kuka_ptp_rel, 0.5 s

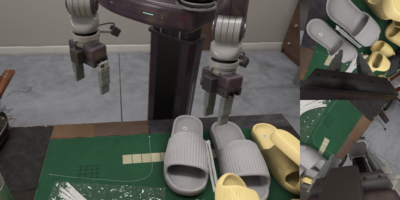R joints -37 42 21 85 0 32 37, 406 75 941, 0 0 -100, 0 -100 0, 94. L joints 46 6 65 99 -29 -2 -40, 274 404 915, 15 13 -98, 38 91 18, 44. Torso joints 795. Camera 796 578 1349, -64 -48 -60, -62 78 4

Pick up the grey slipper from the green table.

R: PTP_REL {A1 0.00, A2 0.01, A3 -0.04, A4 -0.04, A5 0.00, A6 0.08, A7 0.00}
L: PTP_REL {A1 6.79, A2 -9.53, A3 21.08, A4 -6.67, A5 -3.55, A6 -16.28, A7 -19.74}
